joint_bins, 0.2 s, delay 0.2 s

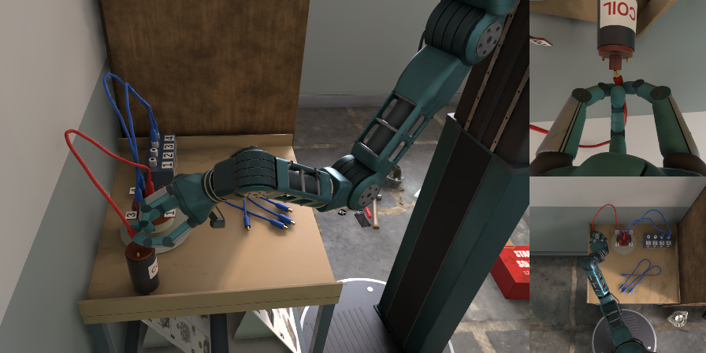R joints -16 29 93 -43 -89 -41, 695 65 158, 90 4 -44, 17 89 42, 8, tips 0 -8 151, 14 8 151, 12 -7 130. Torso joints 675. Base. Camera 659 632 705, -26 -74 -62, -96 29 5

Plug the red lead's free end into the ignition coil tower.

128 128 128 128 128 128 0 128 126 130 128 128 128 128 128 128 128 128 128 128
